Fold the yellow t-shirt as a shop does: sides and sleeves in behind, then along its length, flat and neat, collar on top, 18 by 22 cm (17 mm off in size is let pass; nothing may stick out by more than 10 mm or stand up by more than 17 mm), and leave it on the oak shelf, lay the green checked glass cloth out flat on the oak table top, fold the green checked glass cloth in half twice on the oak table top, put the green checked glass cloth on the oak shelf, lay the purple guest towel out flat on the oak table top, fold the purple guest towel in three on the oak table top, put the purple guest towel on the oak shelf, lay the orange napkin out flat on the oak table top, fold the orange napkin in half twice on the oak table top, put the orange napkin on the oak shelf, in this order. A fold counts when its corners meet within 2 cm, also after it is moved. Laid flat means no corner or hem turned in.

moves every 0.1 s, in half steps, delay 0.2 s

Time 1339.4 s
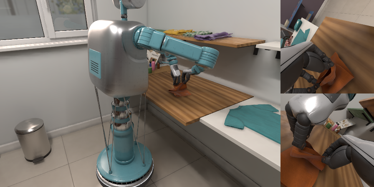C524 R577618559487597521466476591000t517542622i521555624m505552623e577550464 L558616549505598520465483592000t512451622i522453624m504451626e503551615

R507520480503500502500 L509520477505500503500e505522462
R504518483503500502500 L508518479503500502500e506516467
R505516486503500502500 L507516483503500502500e503514471
R504512491 L505512489e500514478
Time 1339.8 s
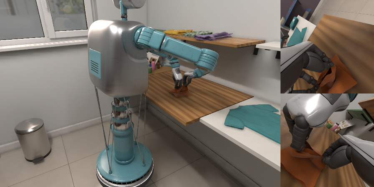C524 R578622554486596524466473590000t517542622i521555624m505552623e575553461 L560621544503597524466478591000t512451622i522453624m504451626e504558606

R502506494 L503508492502498501500e498512486
Le497508493
hold
hold
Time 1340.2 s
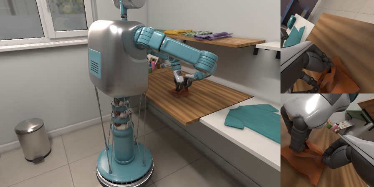C524 R579624552485596525466471590000t517542622i521555624m505552623e574555460 L561623541501597526466476591000t512451622i522453624m504451626e504560601

hold
R500498503 L498498503500502500500
R499496504 L497496505
R496492509498502499500 L494490513498502499500
R495486514 L491486520497502498500
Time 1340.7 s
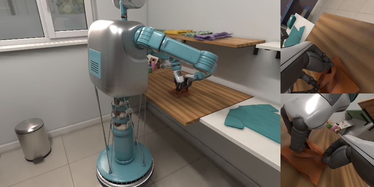C524 R579624552485596525466471590000t517542622i521555624m505552623e574554460 L560623541501597526466476591000t512451622i522453624m504451626e504561601

R493482520497504498500 L490484525495504497500
R493482520497504498500 L489482526495504497500
R492480521496504499500 L488480528494504498500
R492480521496504499500 L488480528494504498500
